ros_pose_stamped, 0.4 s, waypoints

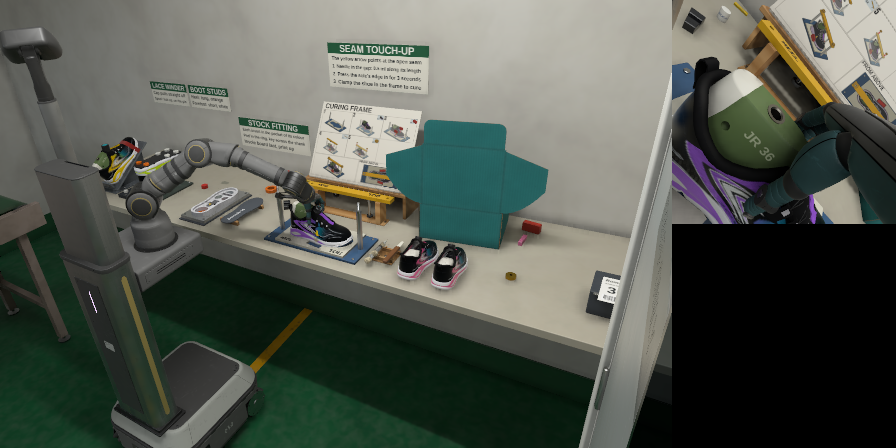R 399 -439 96, 8 0 -100, 99 8 8, 60, tips 13 -2 106, 17 71 105, 3 69 106. Base. Camera -865 -1370 922, 73 49 -48, 52 -85 -7
pose: {position: {x: 0.3994, y: -0.4390, z: 0.0957}, orientation: {x: 0.677, y: 0.734, z: 0.030, w: 0.030}}
gripper: {position: 0.0599}
thumb: {thumb_x: 0.0126, thumb_y: -0.0021, thumb_z: 0.1055}
index: {index_x: 0.0173, index_y: 0.0714, index_z: 0.1055}
middle: {middle_x: 0.0030, middle_y: 0.0693, middle_z: 0.1059}
base: {forward: 0.0000, left: 0.0000, turn_left: 0.000}

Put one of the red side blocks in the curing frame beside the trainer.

pose: {position: {x: 0.3994, y: -0.4383, z: 0.1568}, orientation: {x: 0.677, y: 0.735, z: 0.030, w: 0.029}}
gripper: {position: 0.0806}
thumb: {thumb_x: 0.0127, thumb_y: -0.0116, thumb_z: 0.1026}
index: {index_x: 0.0173, index_y: 0.0878, index_z: 0.1053}
middle: {middle_x: 0.0030, middle_y: 0.0883, middle_z: 0.1049}
base: {forward: 0.0002, left: 0.0002, turn_left: 0.000}
